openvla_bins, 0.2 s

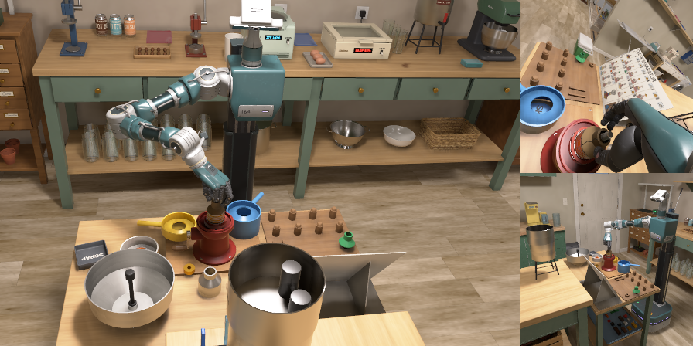R -140 85 1606, -8 83 55, 94 25 -25, 36, tips 15 22 124, 24 73 125, 7 73 125, -10 40 65, -22 39 59. Base. Camera 1209, 8 -83 -56

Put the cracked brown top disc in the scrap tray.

128 130 129 128 128 128 78 128 129 128 128 126 128 128 126 128 128 128 128 128 128 129 128 128 128
